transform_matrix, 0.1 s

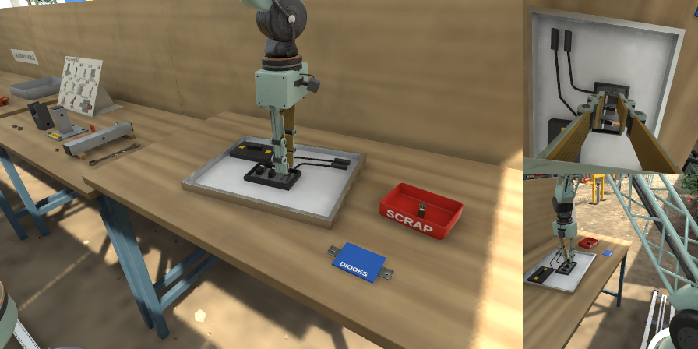R 733 -444 67, 0 0 -100, -99 -15 0, 28. Camera 131 -851 457, 67 54 -51, 60 -80 -7
matrix: 0.147 -0.989 -0.003 0.733 -0.989 -0.147 0.004 -0.444 -0.004 0.002 -1.000 0.067; gripper: 0.028

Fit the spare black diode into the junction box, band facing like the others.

matrix: 0.147 -0.989 -0.003 0.733 -0.989 -0.147 0.004 -0.444 -0.004 0.002 -1.000 0.061; gripper: 0.000
